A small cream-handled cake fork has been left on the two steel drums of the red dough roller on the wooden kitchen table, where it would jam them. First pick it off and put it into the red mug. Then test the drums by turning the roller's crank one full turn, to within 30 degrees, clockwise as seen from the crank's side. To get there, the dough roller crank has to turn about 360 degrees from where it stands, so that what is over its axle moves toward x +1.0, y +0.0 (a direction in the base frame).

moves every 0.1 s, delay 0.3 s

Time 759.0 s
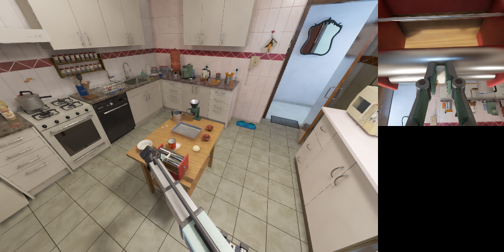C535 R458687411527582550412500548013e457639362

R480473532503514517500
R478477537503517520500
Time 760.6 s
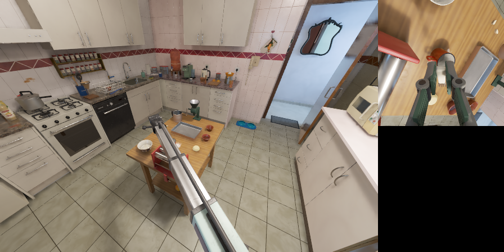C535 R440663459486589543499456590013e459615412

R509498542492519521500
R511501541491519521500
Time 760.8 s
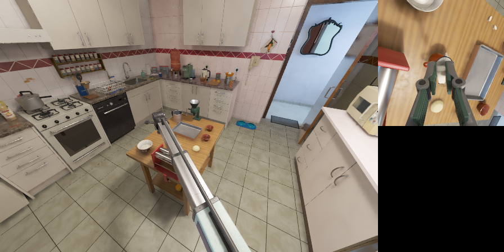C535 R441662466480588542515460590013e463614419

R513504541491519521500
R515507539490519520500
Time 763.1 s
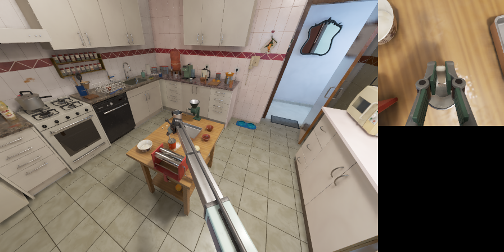C535 R453694491456582537564500577013e486646446

R501504499
hold
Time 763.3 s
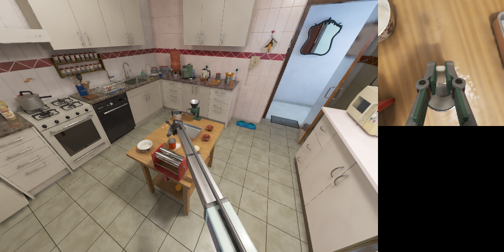C535 R453697491456582537564500577013e486648446

hold
hold
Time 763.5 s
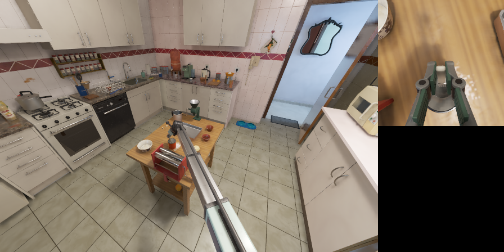C535 R454698490456582537564500577033e486649446

hold
R505492496
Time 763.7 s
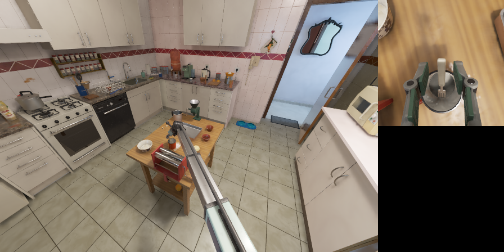C535 R454698490456582537564500577038e486649445

R511483491
R521471482
R528465474
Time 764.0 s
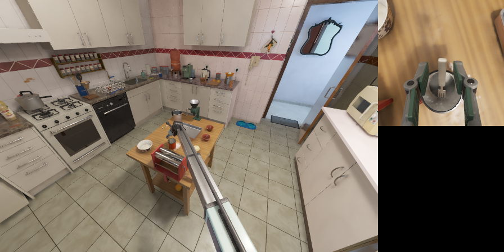C535 R454698490456582537564500577038e486649445

R535463466500499500500
R539464461
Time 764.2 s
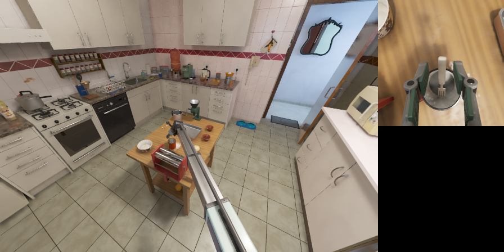C535 R456695489456582537564500577038e489645443

R542466457500498500500
R544471454500497500517
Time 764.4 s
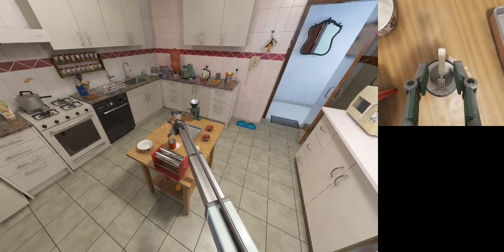C535 R461689484456582537564500576038e494640437

R543476451500496501500
R544480449500496501500
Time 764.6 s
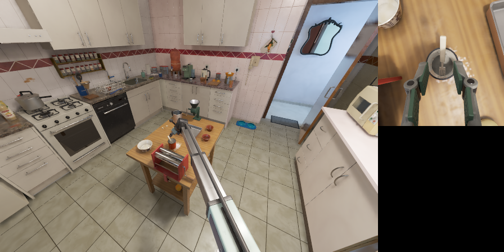C535 R468683477456582537564500577038e501634431

R543485447500496501500
R542489445500496500500
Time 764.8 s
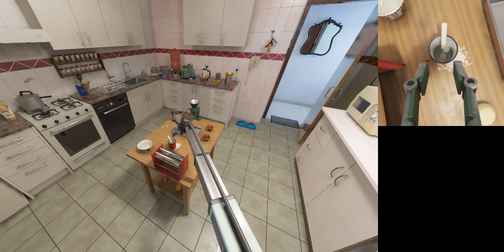C535 R475678470455582536562500578039e508630423

R540494443500496500500
R539499442500496500500
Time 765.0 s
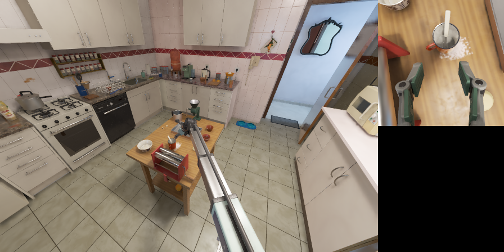C535 R484674459453581535560500580055e516628414

R538504442500497500500
R536509441500497501500
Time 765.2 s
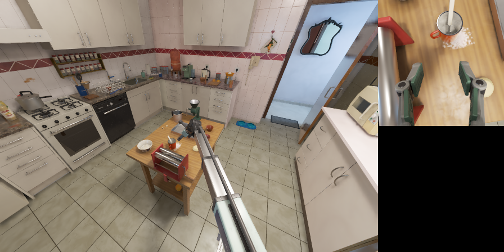C535 R490673451453581534559500581055e522627405

R533514440500497501500
R530519440500496501500
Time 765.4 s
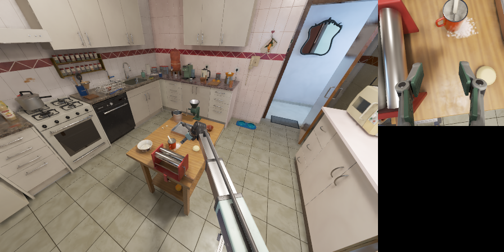C535 R496672442452581533557500582055e529627396

R527525441501496500500
R523531442500496500500
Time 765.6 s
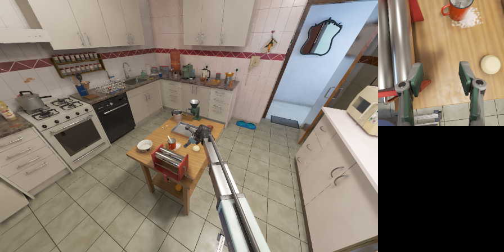C535 R502674432451581533556500583055e535629386

R518538445500496500500
R513543448500496500500
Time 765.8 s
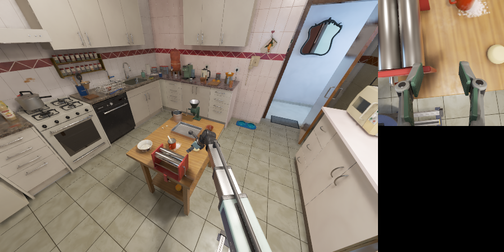C535 R509678419450580532553500585055e539632376

R506550453
R500555459500497500500
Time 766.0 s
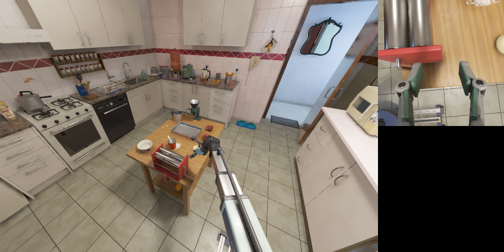C535 R511683412449580531552500586055e543637367

R492558469
R486557480
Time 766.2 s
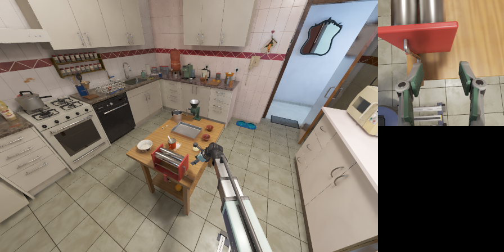C535 R514692401448580530550500587055e544644359

R483551490
R483542497
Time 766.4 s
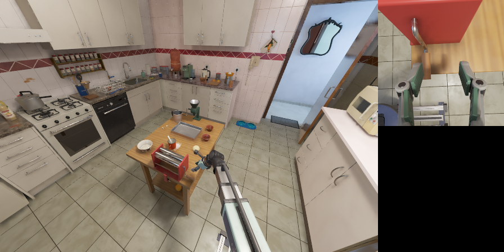C535 R513702395447580529548500588055e544652354

R485531502500500500500
R488522503
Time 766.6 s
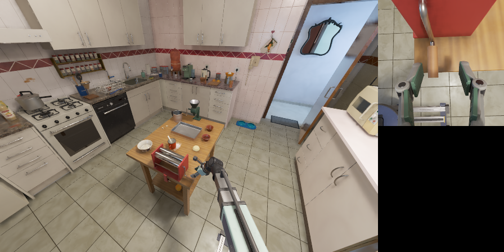C535 R511709393447580529548500588055e542660352

R491514503
R495509502
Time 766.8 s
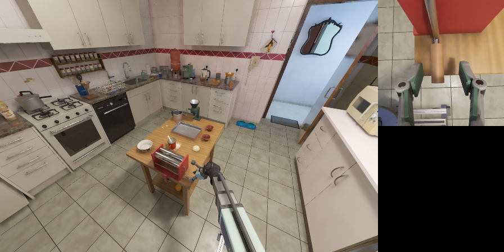C535 R507718393447580529548500588055e540665352

hold
R499502501
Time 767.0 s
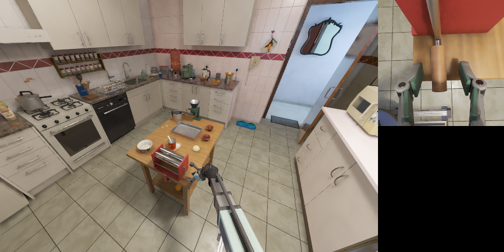C535 R506720393447580529548500588055e538668353

hold
R500500500500500500460
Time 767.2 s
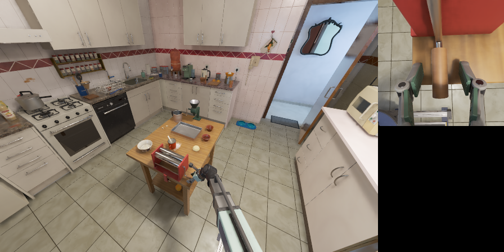C535 R505722393447580529548500588055e538669353

R500500500500500500460
R500500500500500500460
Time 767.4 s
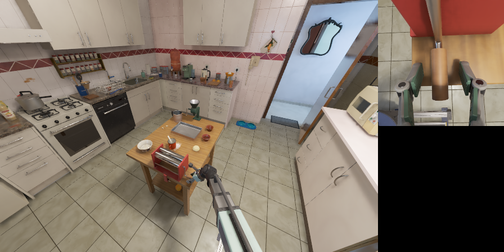C535 R505722394447580529548500588055e537669353

R500500500500500500460
R500500500500500500470
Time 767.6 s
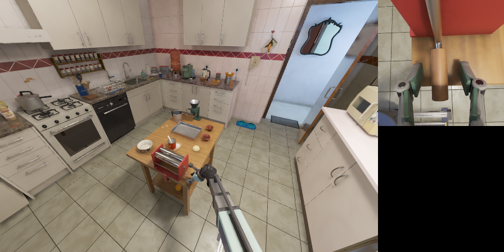C535 R505722394447580529548500588051e537669353

hold
hold
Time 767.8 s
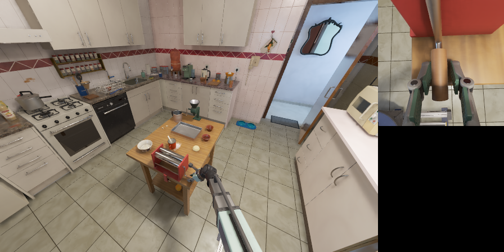C535 R505722394447580529548500588021e537669353

hold
R496500494
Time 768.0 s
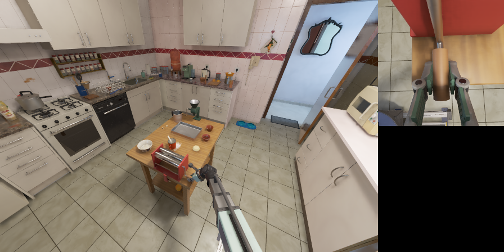C535 R505722394447580529548500588021e537669353

R492500486
R486496474
R481491465
R478482460
